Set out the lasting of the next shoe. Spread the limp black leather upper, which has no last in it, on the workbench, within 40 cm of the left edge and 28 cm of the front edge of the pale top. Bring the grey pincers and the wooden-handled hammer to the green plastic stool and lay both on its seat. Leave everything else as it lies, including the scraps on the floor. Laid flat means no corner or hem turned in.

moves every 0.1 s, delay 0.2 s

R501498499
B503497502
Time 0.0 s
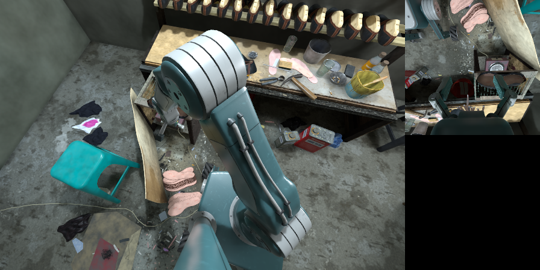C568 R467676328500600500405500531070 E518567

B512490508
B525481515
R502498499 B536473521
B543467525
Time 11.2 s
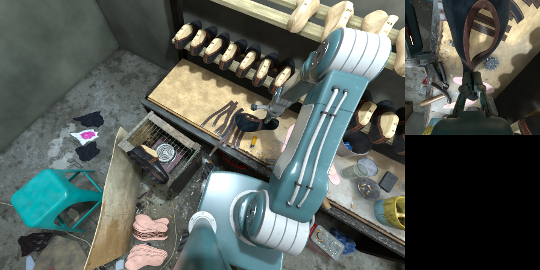C568 R575695352500600502511498599003 E518567

R454499528503499501500
R454499528503499501500
R454499528504498501500
R455498528504498502500
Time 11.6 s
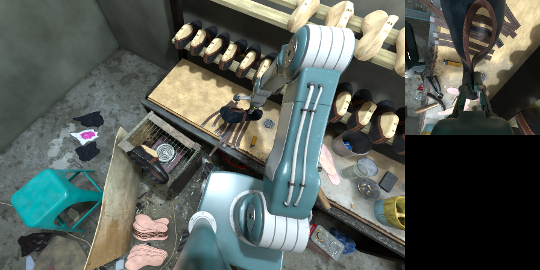C568 R555694365499600506509494599003 E518567

R455498528504498502500
R455498528504498501500
R454498528504498501500
R454499528503498501500
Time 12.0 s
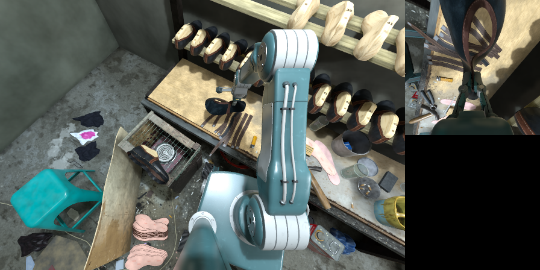C568 R535694377497599511506489599003 E518567

R455499528503498501500
R455498528504498501500
R455498528504499501500
R455500528504499501500
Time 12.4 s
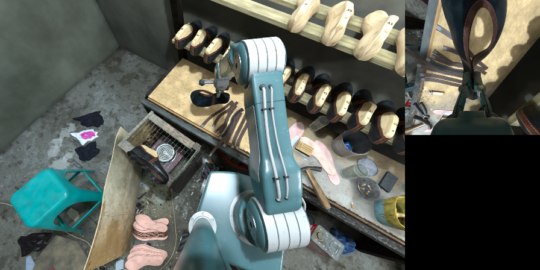C568 R515694390496599515503485599003 E518567

R458508525504498501500
R464518520503498501500
R478530510502499501500
R491539502
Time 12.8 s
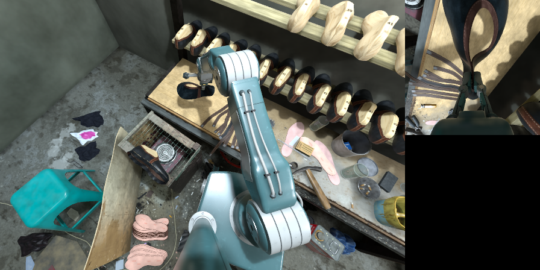C568 R496697401494598520502480598003 E518567

R499542497
R502542495
R502542495
R502541496
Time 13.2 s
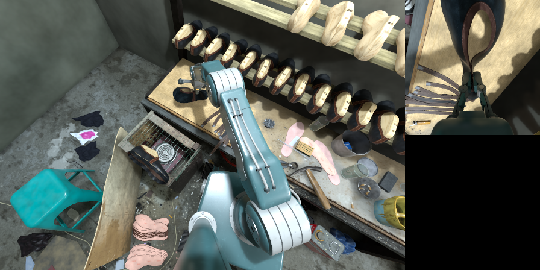C568 R491714403494598521501479598003 E518567

R500535501
R499528506
R498522508
R498518508
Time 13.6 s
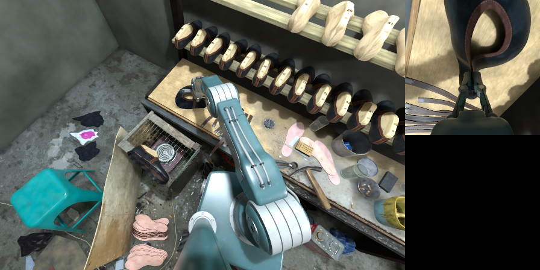C568 R491731403494598521501479598003 E518567

R499510504
hold
hold
hold
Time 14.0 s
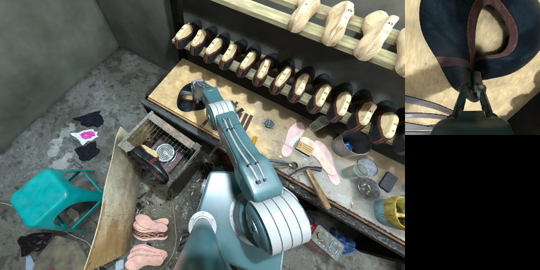C568 R490738406494598521501479598003 E518567

R500498499500500500537
hold
hold
R501499498
hold
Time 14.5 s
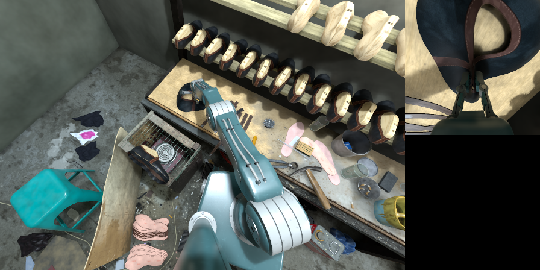C568 R490738406494598521501479598021 E518567

hold
R501490498
R502476495
R507463492500500500522
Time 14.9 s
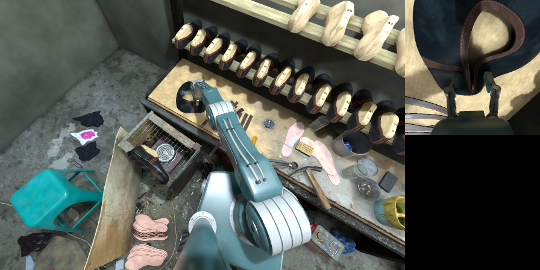C568 R490738406494598521501479598040 E518567

R515457488
R527464487498500500500
R542481488497500500500
R552495489496500500500
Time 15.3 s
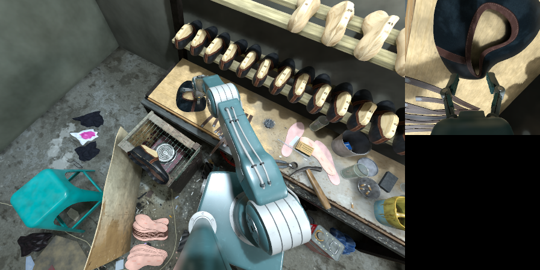C568 R495723402494598521501479598061 E518567

R555499490496500500500
R554499490496500500500
R553500489496500500500
R554500487496501501500
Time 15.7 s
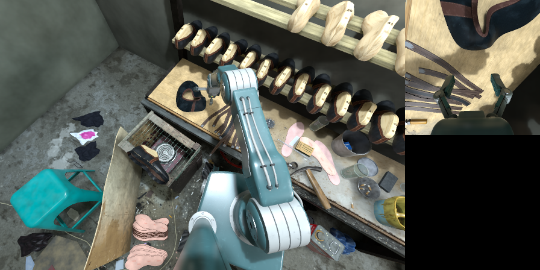C568 R517721398494599516501484599062 E518567

R552500485496501501500
R551499482497500501500
R551500479497500501500
R550500477497500501500
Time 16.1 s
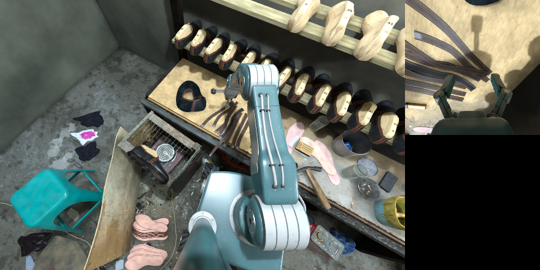C568 R540722392492599510502490600062 E518567

R548499476497501501500
R547499473497501502500
R546500471497500502500
R545500469497500502500
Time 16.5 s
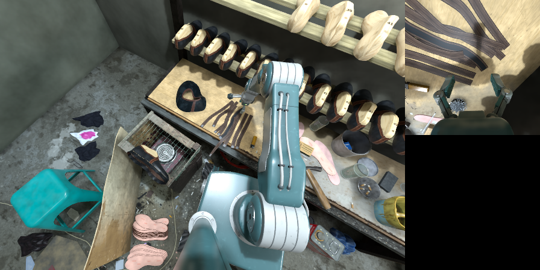C568 R562722382490599506503495600062 E518567

R543500467497501503500
R541500465497501503500
R539500462498501503500
R537500460499501503500
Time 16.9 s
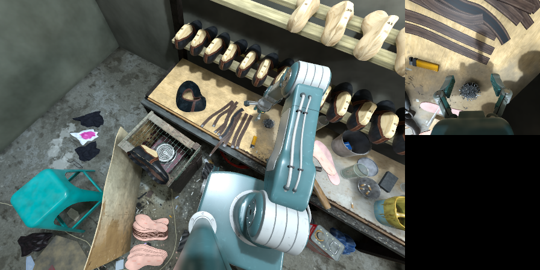C568 R581723368486599501504499600062 E518567

R535500459499501504500
R533500457499501504500
R531501455499501504500
R528501453499501504500
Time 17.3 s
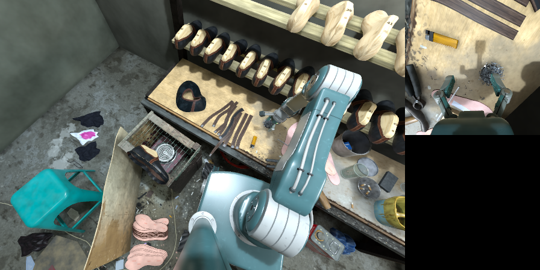C568 R597724351481598500505501600062 E518567

R525500452500501504500
R522500451501502505500
R519500450501502505500
R516500450501502505500
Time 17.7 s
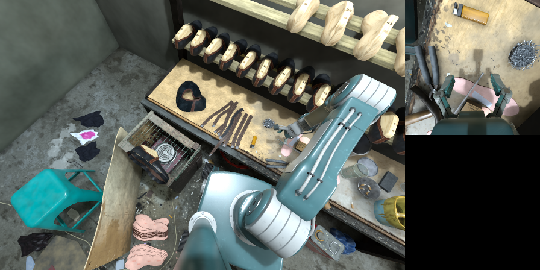C568 R609724331474597500507501600062 E518567

R514500451501502504500
R511500458501501503500
R507500470500501503500
R504500482500501502500
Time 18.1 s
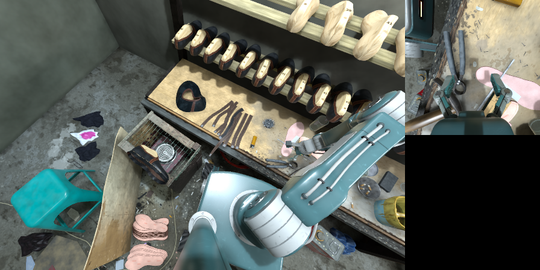C568 R615725312468595503510500600062 E518567

hold
hold
hold
hold
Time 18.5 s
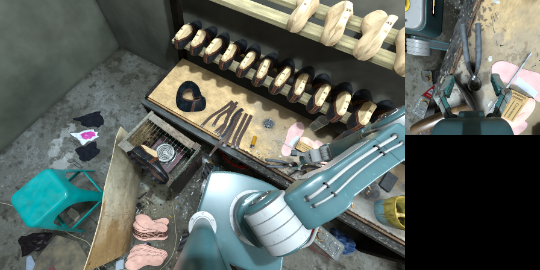C568 R618726303465594504511500599062 E518567

R497512500500499500500
R494526500500498499500
R491531500
R490529501
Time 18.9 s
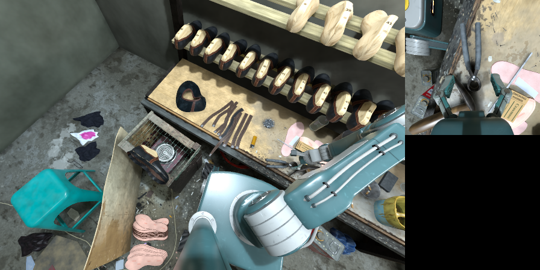C568 R617730303466594504510500600062 E518567

R490524501
R492518500500500500500
R496509500
hold
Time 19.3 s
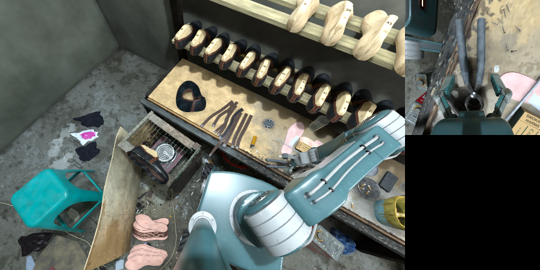C568 R613741304466594503509500600062 E518567

hold
R499498499500500500460
R499498499500500500460
R500499499500500500460
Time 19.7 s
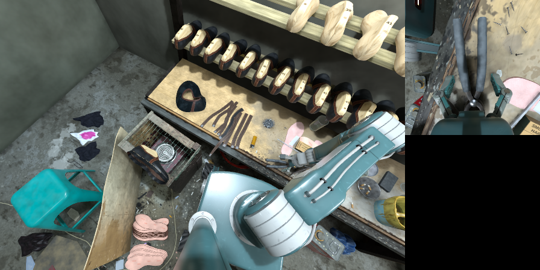C568 R612744304466594503509500600062 E518567

R500499500500500500460
R499499500500500500460
R499499500500500500490
R499499499500500500490
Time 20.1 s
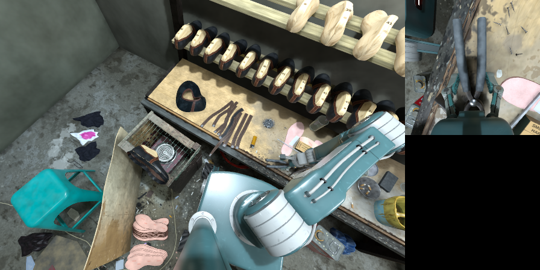C568 R613743304466594503509500600046 E518567

R500499499500500500490
hold
hold
R499499500
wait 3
R500485500
R499469500
R499455502
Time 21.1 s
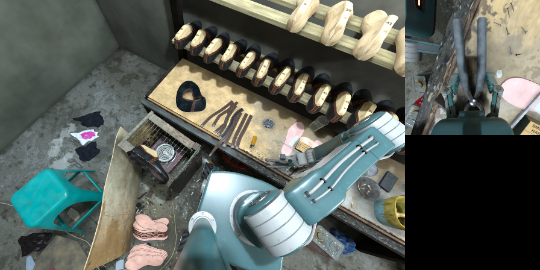C568 R612743304466594503509500600045 E518567

R496450505500500499500
R489455517499502499500
R481464529499503499500
R476476537499503498500
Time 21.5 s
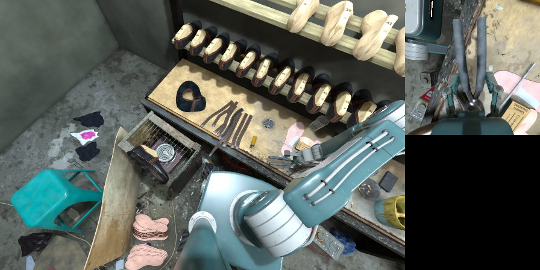C568 R611724306467594503509500600045 E518567

R473485541500504497500
R470489542500504497500
R468488541500504497500
R465488539500504498500
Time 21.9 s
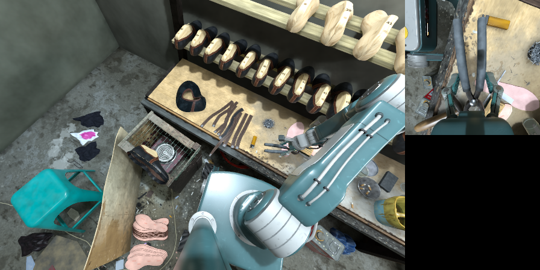C568 R600716322471596503515501599045 E518567

R463489537500505499500
R462489535501505499500
R460489532501504499500
R458489530501504499500
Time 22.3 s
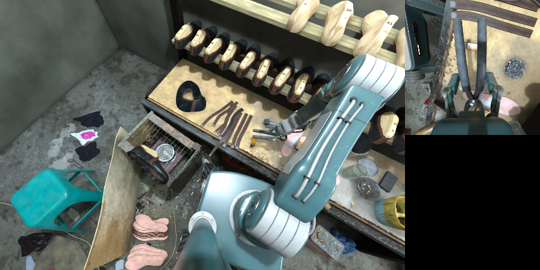C568 R585712339474597505522501598045 E518567

R457489528501504499500
R456489526501504500500
R455490523501504501500
R453490520502504501500
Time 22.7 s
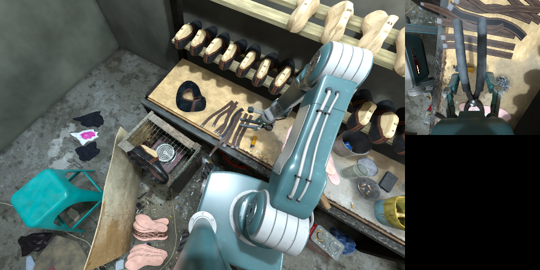C568 R566708352477597507527500596045 E518567

R452489518502504501500
R451489516501504501500
R450489513501504501500
R449490510501504502500
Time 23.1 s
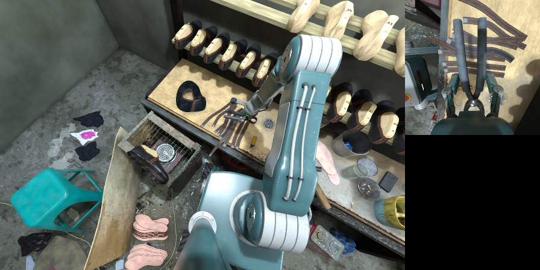C568 R545704361476597510533498594045 E518567

R450490508501504502500
R449489505501504502500
R449489502501503503500
R449489500501503503500
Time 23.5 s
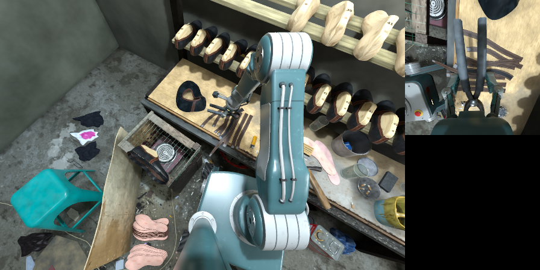C568 R523701365475596513539498592045 E518567

R450490499501503503500
R451490498501503503500
R455491498500503503500
R465492498500503502500
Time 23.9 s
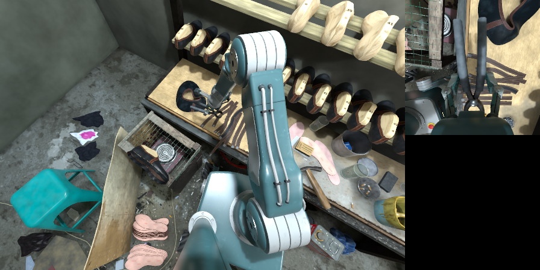C568 R503698365473595514543499590045 E518567

R477494498
R489495498
hold
R501497499501500501500
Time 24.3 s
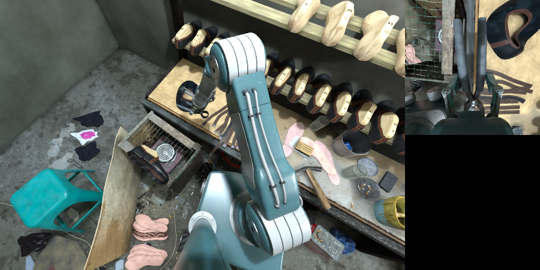C568 R486695364471594516547500588045 E518567

hold
hold
E501500
E513500
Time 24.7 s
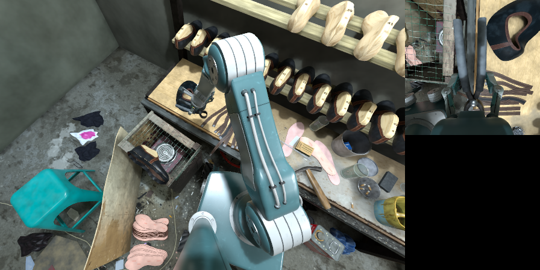C568 R486695364470594516547499588045 E518567

E535499
E565498
E594498
E621497
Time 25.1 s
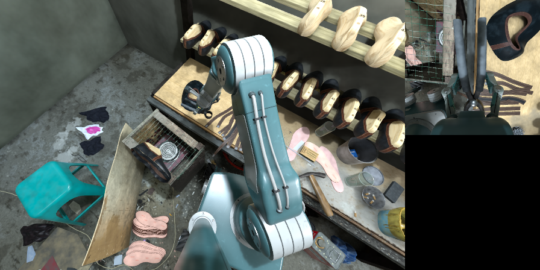C568 R497695365472594519554499584045 E523567

E642497
E656496
E663496
E662496
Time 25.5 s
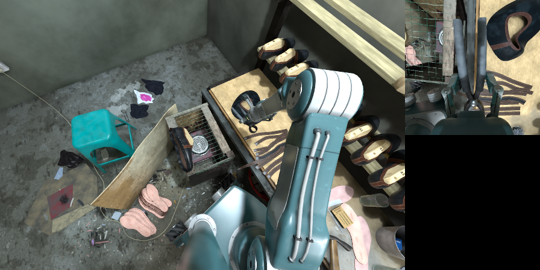C567 R573695342488594531593499538045 E558566

E653496
E637497
E614497
E586498
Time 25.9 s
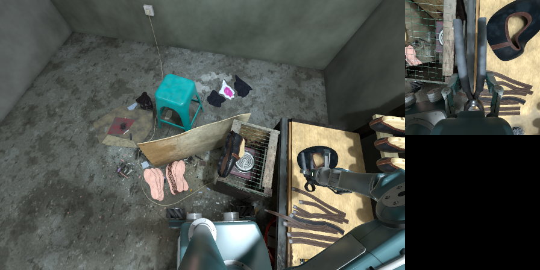C566 R625696271510594532596499471045 E597565

E554499
hold
hold
hold
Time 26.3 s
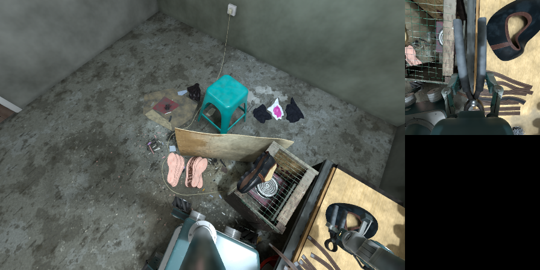C566 R631696232519594528583499444045 E614565

hold
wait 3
B496500500
B487498501
R499497500 B476497502
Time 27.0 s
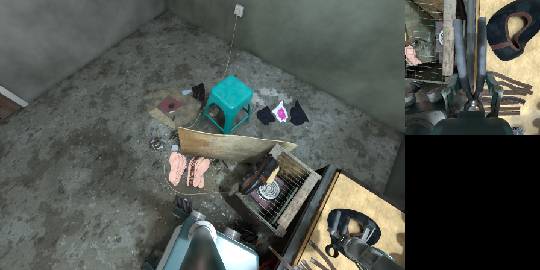C566 R631696230520594527582499443045 E615565

B465496503
B455495504
B447493505
B442492506
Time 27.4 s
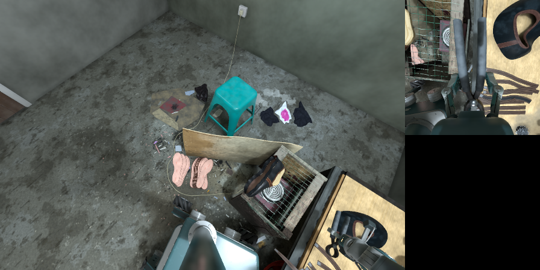C566 R631696230520594528582500443045 E615565

B438492506
B435492506
B435493506
R499498500 B437493506
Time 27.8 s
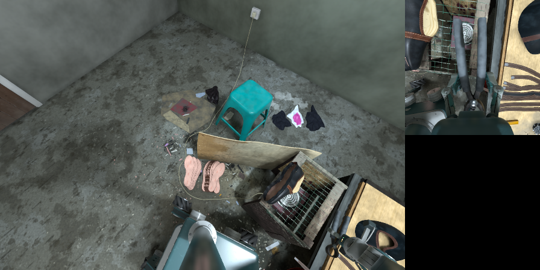C566 R631696230520594528582499443045 E615565

B441493506
B448493505
B455494505
B464496504
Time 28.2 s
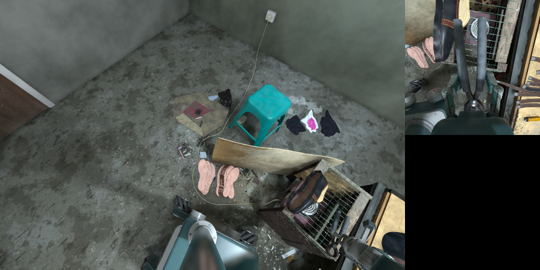C566 R631696230520594527582499443045 E615565

B474497503
B486498501
B495500500
B495501498
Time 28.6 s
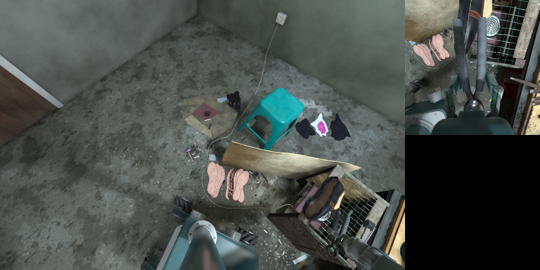C566 R631696230520594527582499443045 E615565

B488502497
B478503495
B469504492
B462505490
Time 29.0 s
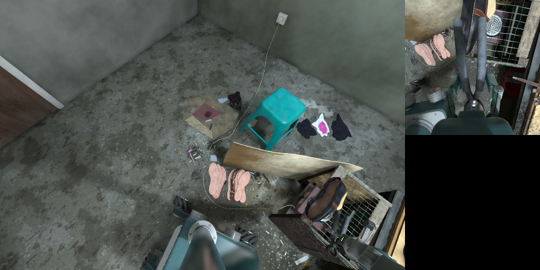C566 R631696231520594528582500443045 E615565

B457506489
B451507487
B446508485
B441509484
